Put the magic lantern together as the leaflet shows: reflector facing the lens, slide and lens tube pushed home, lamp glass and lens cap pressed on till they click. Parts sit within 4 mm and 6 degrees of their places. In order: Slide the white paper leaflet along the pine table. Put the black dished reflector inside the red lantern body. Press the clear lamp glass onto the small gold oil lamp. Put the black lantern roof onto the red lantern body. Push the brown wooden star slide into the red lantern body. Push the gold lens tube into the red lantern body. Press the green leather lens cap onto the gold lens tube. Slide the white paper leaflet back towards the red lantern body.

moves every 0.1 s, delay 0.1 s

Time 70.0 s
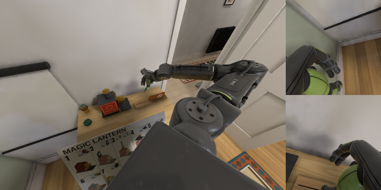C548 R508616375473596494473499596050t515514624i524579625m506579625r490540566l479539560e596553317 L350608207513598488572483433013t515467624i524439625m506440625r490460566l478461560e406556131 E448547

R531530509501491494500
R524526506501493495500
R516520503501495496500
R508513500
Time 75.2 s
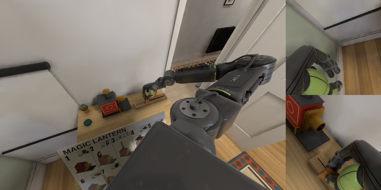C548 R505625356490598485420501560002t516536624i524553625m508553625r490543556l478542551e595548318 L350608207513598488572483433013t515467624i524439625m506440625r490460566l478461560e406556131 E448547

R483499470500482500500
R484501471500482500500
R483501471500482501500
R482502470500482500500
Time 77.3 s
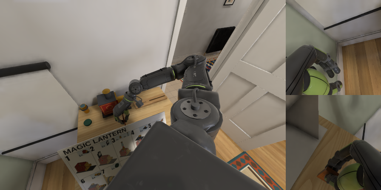C548 R472630317508598483408500460002t517536624i524554625m508553626r490543556l478542551e561560346 L351608207513598488572483433013t515467624i524439625m506440625r490460566l478461560e406556130 E448547

hold
R500501498
hold
R500500498
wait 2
R500501499502498500500
R499502500504497501500
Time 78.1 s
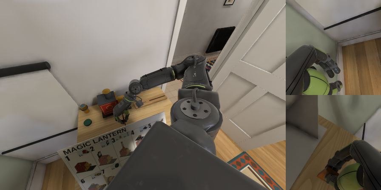C548 R472630318508598483408500460002t517536624i524554625m508553626r490543556l478542551e561560346 L351608207513598488572483433013t515467624i524439625m506440625r490460566l478461560e406556130 E448547

R498502500504496501500
R497502501504496501500
R495502506
R494501510
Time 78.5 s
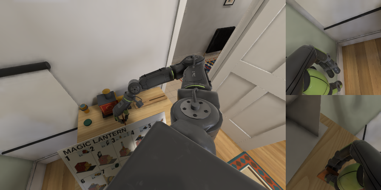C548 R471631320507599489411501455002t517536624i524554625m508553626r490543556l478542551e559560346 L351608207513598488572483433013t515467624i524439625m506440625r490460566l478461560e406556130 E448547

R495503511
R496504508
R496504504
R496502500
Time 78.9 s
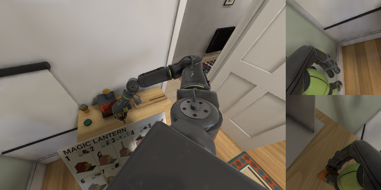C548 R469632325507599489410501455002t517536624i524554625m508553626r490543556l478542551e557561347 L351608207513598488572483433013t515467624i524439625m506440625r490460566l478461560e406556130 E448547

R496501500
R496501503501500500500
R497500504
R497500504
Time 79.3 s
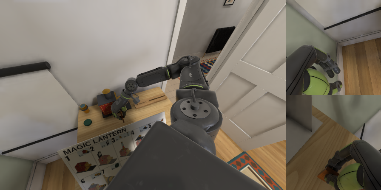C548 R467633327507599489411501455002t517536624i524554625m508553626r490543556l478542551e556562348 L351608207513598488572483433013t515467624i524439625m506440625r490460566l478461560e406556130 E448547

R498500505t501525489
hold
hold
hold
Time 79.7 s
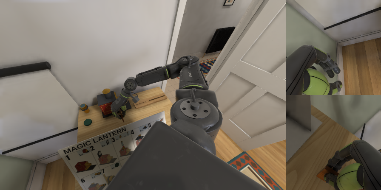C548 R466633328507599489411501455002t519537624i525555625m508553626r490543556l478542551e555562348 L350608207513598488572483433013t515467624i524439625m506440625r490460566l478461560e406556131 E448547

R497500506505500501500t499524490
R495499510508500503500
R494498513509500504500t496524490
R494498515510501505500
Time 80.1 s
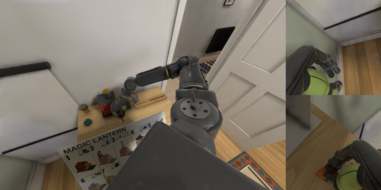C548 R465632330505600495411502454002t522537624i525555626m508553626r490543556l478542551e555561348 L350608207513598488572483433013t515467624i524439625m506440625r490460566l478461560e406556131 E448547

R495498510510500504500
R496497507510500504500
R495496508510500505500t494524489i497490496
R493497510510500505500
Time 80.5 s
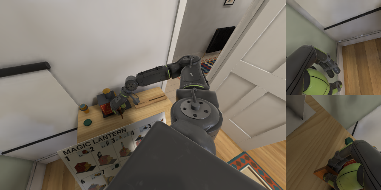C548 R463632335499600509411503455002t520537624i524554625m508553626r490543556l478542551e557561347 L350608207513598488572483433013t515467624i524439625m506440625r490460566l478461560e406556130 E448547

R493498510510500504500
R493497510510500505500
R493497509509500505500
R494497508509499504500
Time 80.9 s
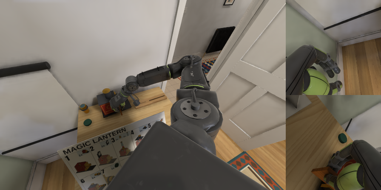C548 R461631341493597522411504455002t518536624i523553625m508553626r490543556l478542551e557561347 L350608207513598488572483433013t515467624i524439625m506440625r490460566l478461560e406556131 E448547

R495498505507499503500
R495498503505500503500
R495498503505500503500
R495498503505500502500
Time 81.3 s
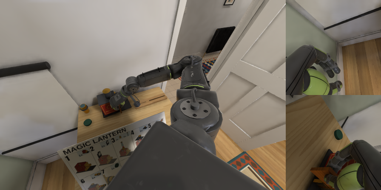C548 R460631344489595531411504455002t518536624i523553625m508553626r490543556l478542551e558561347 L350608207513598488572483433013t515467624i524439625m506440625r490460566l478461560e406556131 E448547

R495498503504500502500t496525489i499492497m498487493
R496497502504500502500
R496497501503500502500
R497497499t495525489i498493497m496486492
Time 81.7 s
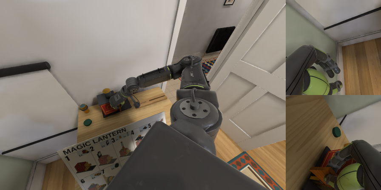C548 R459631346488593535411505456002t518536624i525553625m509553626r490543556l478542551e558561347 L350608207513598488572483433013t515467624i524439625m506440625r490460566l478461560e406556130 E448547

hold
Rm497487492
Rm503491495
hold
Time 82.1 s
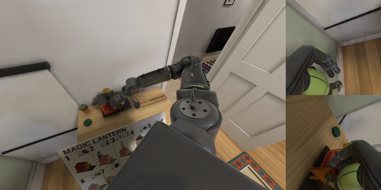C548 R459631346487593535411505456002t517535624i524553625m501552625r490543556l478542551e558561347 L350608207513598488572483433013t515467624i524439625m506440625r490460566l478461560e406556131 E448547

R497497501
R495497502t495525489m500489494
R495497503
R495497503
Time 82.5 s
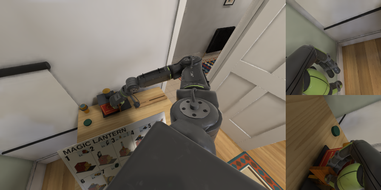C548 R459631347487593535410505456003t517536624i525554625m507553625r490543556l478542551e557561347 L350608207513598488572483433013t515467624i524439625m506440625r490460566l478461560e406556130 E448547

hold
hold
hold
Rt496519493i498494498m499491496
R497498498t498507498i499498499m499497498
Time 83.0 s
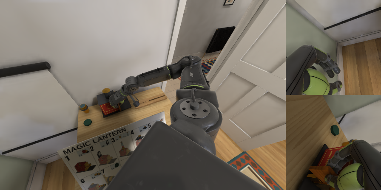C548 R458631348487593535411505456003t516536624i525554625m507553626r490543556l478542551e557561347 L350608207513598488572483433013t515467624i524439625m506440625r490460566l478461560e406556131 E448547

Rt500499500i500501500m500501500
Rt500497500i500503500m500503500
R499499497t500496499i501506500m500505500
Rt499496499i500507500m500509500r500500503l500498504
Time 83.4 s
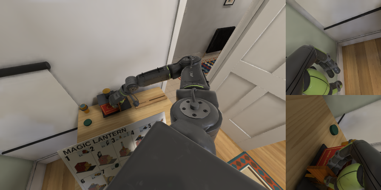C548 R458630348487592536411504456010t516531625i525557625m507556625r490543556l478542551e557561347 L350608207513598488572483433013t515467624i524439625m506440625r490460566l478461560e406556130 E448547

Rt499496499r500499504l500499503
Rt499499500r500498507l501498506
R501500496t499502501r500499504l501500503
R501501495i499501501r500501504l500500503
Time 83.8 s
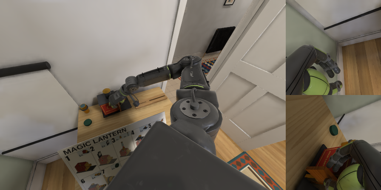C548 R458630348487592536411504456019t515529624i525562625m507563625r490541562l479540557e557561347 L351608207513598488572483433013t515467624i524439625m506440625r490460566l478461560e406556130 E448547

Ri499501500r500500502l500500502
Rt500501500r500500502
hold
Rr500499501l501500501
R502495494t500489500i500512501m500511500r500499501
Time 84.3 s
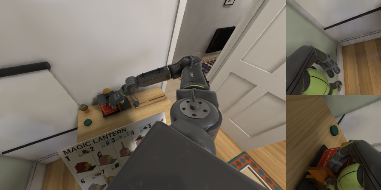C548 R458630348487592536411504456017t515531625i524563625m507563625r490541565l478540558e557561347 L351608207513598488572483433013t515467624i524439625m506440625r490460566l478461560e406556130 E448547

R505486488t500477500i500523501m500523500
R504480484499503499500t500469500i500530500m500531500r500500501
R501478485496507497500e495492503
R496479489495511496500t500488499i500511499e489493505
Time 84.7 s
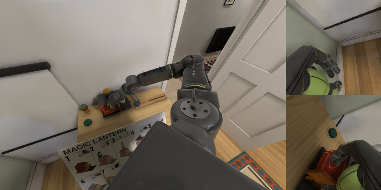C548 R459624344489593535409505459070t515505625i524590626m507590626r490540566l479540559e559559347 L351608207513598488572483433013t515467624i524439625m506440625r490460566l478461560e406556130 E448547

R492481493494514495500l500499500e485497506
R490483494493516495500
R489485496494517495500
R489485496495517496500
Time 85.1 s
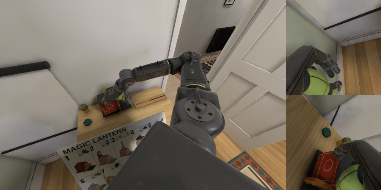C548 R457615341502596527403508479083t515498624i524596625m507596626r490540566l479539559e551557349 L350608207513598488572483433013t515467624i524439625m506440625r490460566l478461560e406556130 E448547

R488485496495517497500
R487486497495517497500
R486487497495517497500
R485489498496517497500
